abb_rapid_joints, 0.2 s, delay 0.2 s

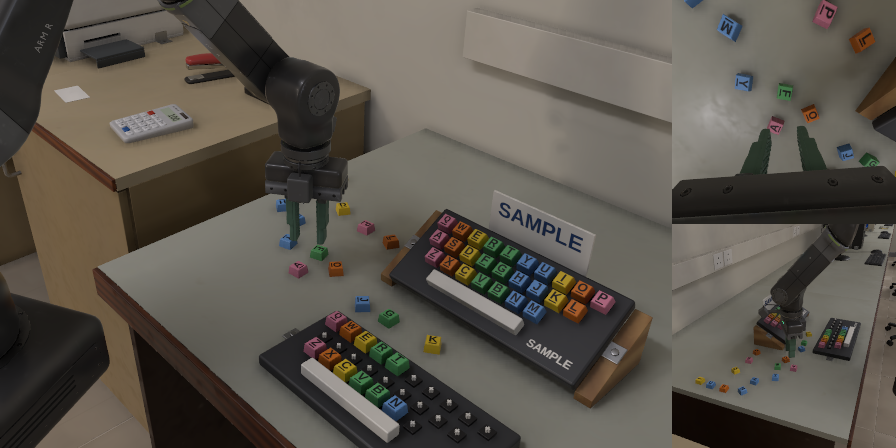R joints 27 48 92 -1 40 -34, 458 -279 69, 0 -1 -100, 12 -99 1, 30. Torso joints 452. Base. Camera -381 -640 654, 79 30 -53, 35 -94 0
MoveAbsJ [27.1,47.7,91.9,-0.5,40.3,-33.8], vmax, fine, tool0;
g_MoveTo 30.3;
Set_torso [452.1];
Set_base [0.0,0.0,0.0];

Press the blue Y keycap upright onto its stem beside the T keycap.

MoveAbsJ [19.1,51.3,89.3,-0.3,39.1,-10.3], vmax, fine, tool0;
